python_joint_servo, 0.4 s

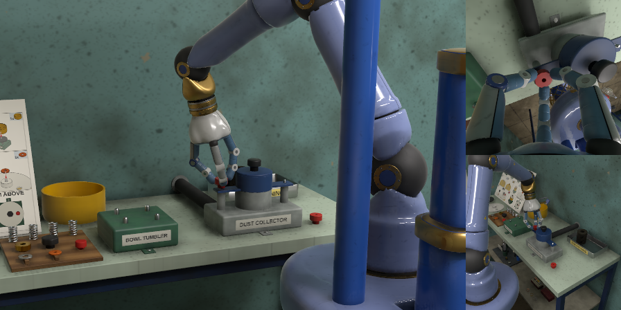R joints -45 21 -13 102 -9 65 169, 432 186 116, 2 -26 -97, -68 -71 18, 22, tips 0 -19 145, 17 10 147, -15 10 145. Torso joints 441. Base. Camera -1069 747 521, 91 -36 -22, -36 -93 1
arm.servo_j([-0.780, 0.371, -0.226, 1.779, -0.163, 1.134, 2.956])
arm.gripper.move(0.022)
arm.move_thumb(0.000, -0.019, 0.145)
arm.move_index(0.017, 0.010, 0.147)
arm.move_middle(-0.015, 0.010, 0.145)
torso.move(0.441)
base.move(0.000, 0.000, 0.000)

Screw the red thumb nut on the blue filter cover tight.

arm.servo_j([-0.869, 0.382, -0.335, 1.780, -0.121, 1.126, 3.021])
arm.gripper.move(0.019)
arm.move_index(0.017, 0.009, 0.146)
arm.move_middle(-0.015, 0.009, 0.145)
